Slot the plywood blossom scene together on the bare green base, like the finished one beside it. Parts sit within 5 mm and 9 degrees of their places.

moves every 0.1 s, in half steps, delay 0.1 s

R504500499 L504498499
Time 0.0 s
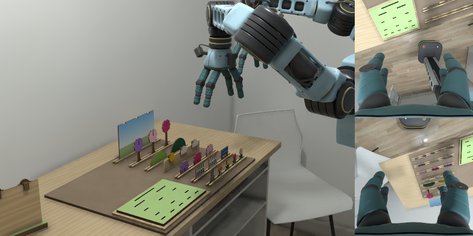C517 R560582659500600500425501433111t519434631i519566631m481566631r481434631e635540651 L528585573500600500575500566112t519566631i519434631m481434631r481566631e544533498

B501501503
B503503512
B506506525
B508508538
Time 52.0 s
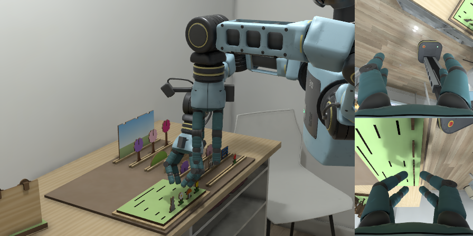C517 R504645572479592468585501448022t519481631i519519631m481519631r481481631e551569653 L515585480500600500510500599112t519566631i519434631m481434631r481566631e577533436

R575498628
R575500628
R577502629502498498500
R577502629
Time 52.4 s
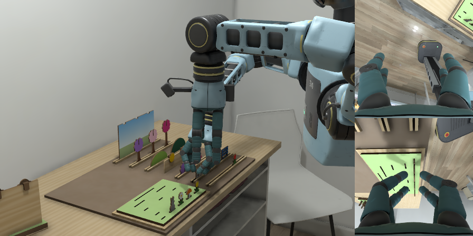C517 R515644591479592467585501448022t519481631i519519631m481519631r481481631e570570668 L515585480500600500510500599112t519566631i519434631m481434631r481566631e577533436

R577502627
R577502627
R577504627
R577504627
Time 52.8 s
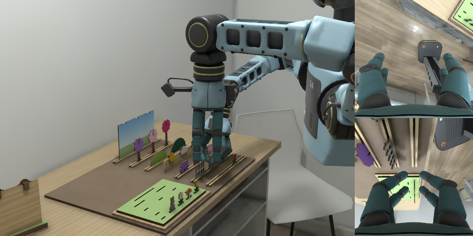C517 R527644611480592468586501448022t519481631i519519631m481519631r481481631e596574676 L515585481500600500510500599112t519566631i519434631m481434631r481566631e577533436

R575506628e652532478
R572510622
R566514611
R552520585
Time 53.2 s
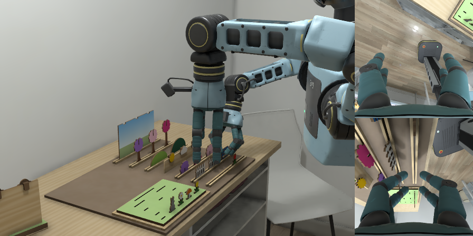C517 R539645631480592468586501448022t519481631i519519631m481519631r481481631e621579673 L515585481500600500510500599112t519566631i519434631m481434631r481566631e577533436

R537522557
R521518531
hold
hold
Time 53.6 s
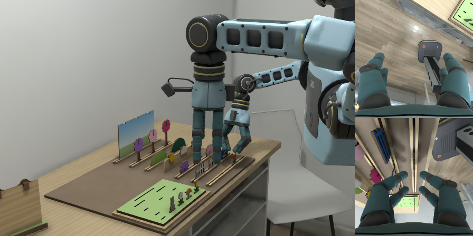C517 R546648642480592467586500449022t519481631i519519631m481519631r481481631e631580669 L515585481500600500510500599112t519566631i519434631m481434631r481566631e577532436

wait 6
R502500498
hold
hold
R502498498
hold
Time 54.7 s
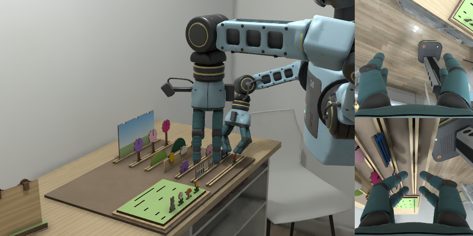C517 R546649642481593468586500449022t519481631i519519631m481519631r481481631e631580669 L515585481500600500510500599112t519566631i519434631m481434631r481566631e577532436

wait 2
R502510498t500505500i500496500m500495500r500505500
R504520497
R504528497t500506500i500496500m500495500r500505500
R504528497t500505500i500496500m500495500r500505500
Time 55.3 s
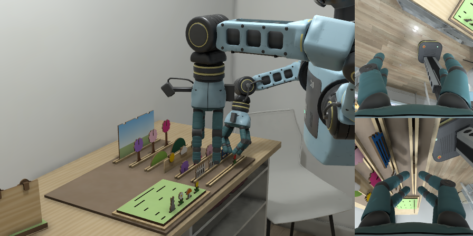C517 R546650642481593468586500449015t519485631i519516631m481515631r481485631e630580670 L515585481500600500510500599112t519566631i519434631m481434631r481566631e577532436

R502522498t500505500i500496500m500495500r500505500e494502503
R502514498t500506500i500496500m500495500r500505500e496506501
R502508500t500506500i500496500m500495500r500505500
Rt500505500i500496500m500495500r500505500
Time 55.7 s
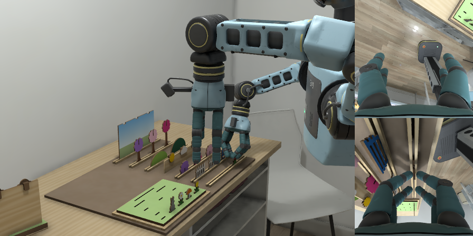C517 R546654642481593468586500449003t519492631i519512631m481510631r481490631e629580670 L515585481500600500510500599112t519566631i519434631m481434631r481566631e577533436

Rt500501499i500496500m500495500r500505500
Rt500510494i500486493m500487493r500513493
Rt500520488i500472483m500473482r500527482
Rt500526482i500464472m500465471r500535471
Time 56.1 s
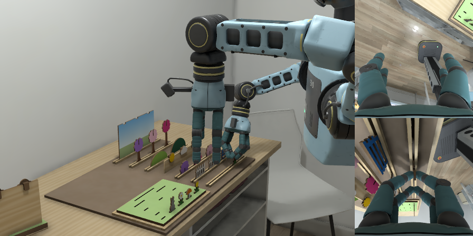C517 R546654642481593468586500449000t519494630i519509631m481505631r481494631e629581670 L515585481500600500510500599112t519566631i519434631m481434631r481566631e577532436

Rt500525483
R502496498t500525484m500466473r500534473
R502488498
R502474498
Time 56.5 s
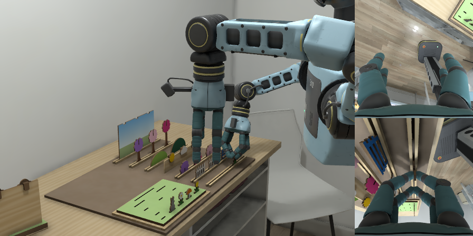C517 R546654642481593468586500449000t519495630i519509630m481505630r481495630e629581670 L515585481500600500510500599112t519566631i519434631m481434631r481566631e577532436

R499454492
R493438483
R477432455
R460436427
